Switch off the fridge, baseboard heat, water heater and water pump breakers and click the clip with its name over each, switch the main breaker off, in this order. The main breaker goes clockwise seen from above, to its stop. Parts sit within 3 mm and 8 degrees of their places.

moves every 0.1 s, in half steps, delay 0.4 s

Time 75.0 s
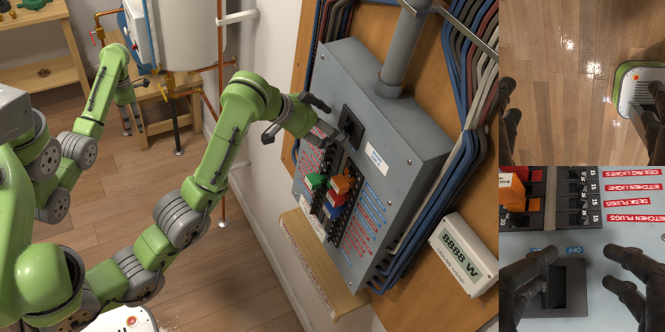C552 R546686426573561530462499593043t518470647i518530647m482530647r482452647e466713383 L406792533500600500540500408126t518574647i518426647m482426647r482574647e383757466

R493502505r500535492
R496502489r500535491
R487504477t500495500i500506500m500506500r500528492
R459512471t500489500i500511500m500511500r500517494
R431520466t500485500i500515500m500515500r500503498
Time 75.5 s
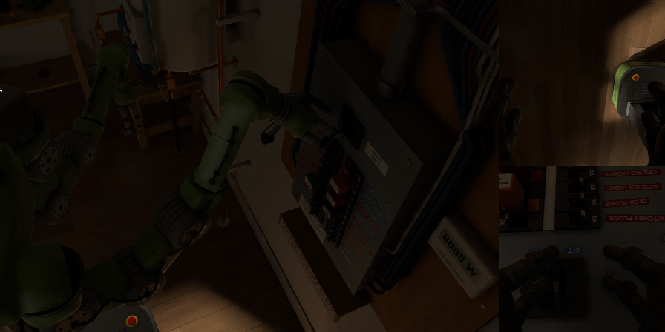C552 R546687426573561530463499593043t518470647i518530647m482530647r482464647e466713383 L406792533500600500540500408126t518574647i518426647m482426647r482574647e383757466

R416524459r500482504
R412528454r500473505
R414528454r500477503
R426526458r500486501e456530480 Le503498501
R444520470r500493500
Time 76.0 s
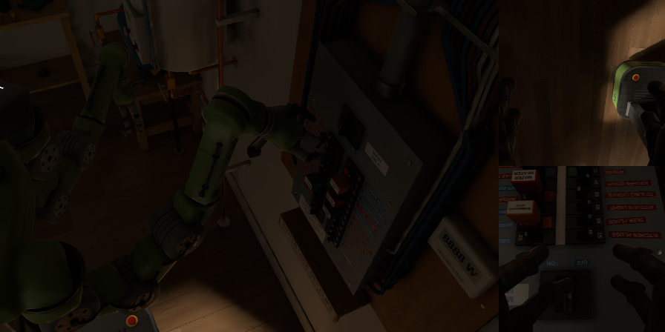C552 R534690418573560531461500592071t518456647i518543647m482543647r482479644e461722378 L405793535500600500540500408126t518574647i518426647m482426647r482574647e382757466

R463512482
R483504489
Re503500503 Le500498500
hold
hold
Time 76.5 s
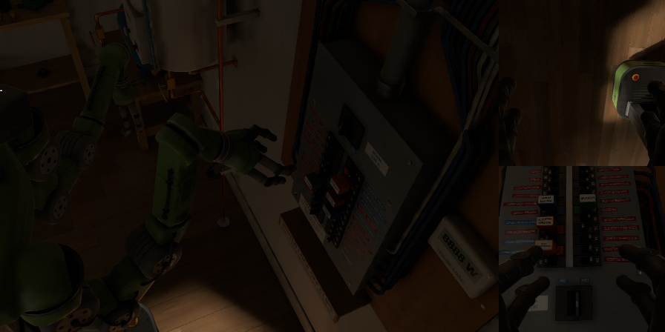C552 R516696409573560531461500592075t518454647i518545647m482545647r482455647e450731373 L405792534500600500540500408126t518574647i518426647m482426647r482574647e383757466

hold
hold
hold
hold
hold
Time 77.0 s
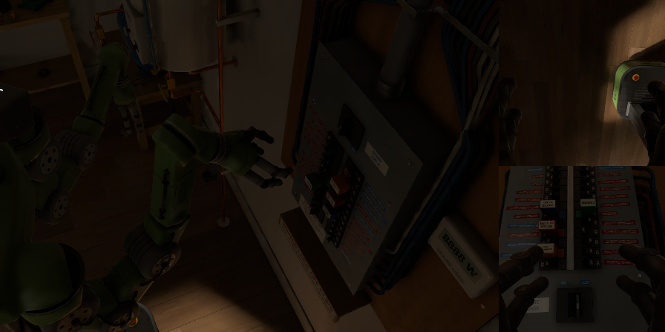C552 R516697409573561531461500592075t518454647i518545647m482545647r482455647e450731373 L405792534500600500540500408126t518574647i518426647m482426647r482574647e383757466

R499500496
hold
hold
hold
hold
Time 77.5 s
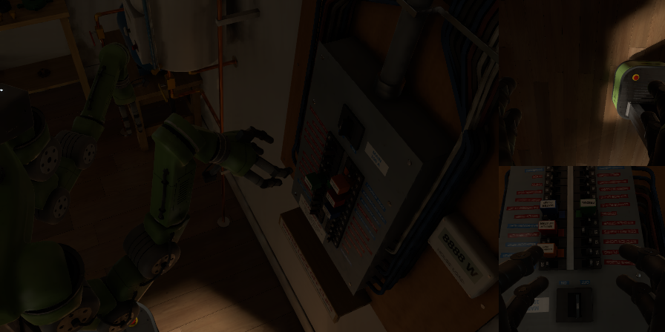C552 R516697409573561531461500592075t518454647i518545647m482545647r482455647e450730373 L405792534500600500540500408126t518574647i518426647m482426647r482574647e383757466

hold
hold
hold
hold
hold
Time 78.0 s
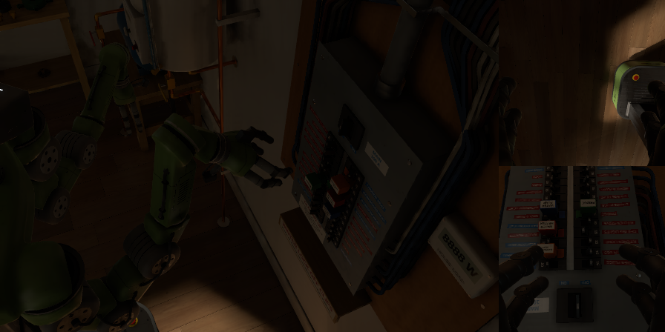C552 R516697409573561531461500592075t518454647i518545647m482545647r482455647e450731373 L405792534500600500540500408126t518574647i518426647m482426647r482574647e383757466

done
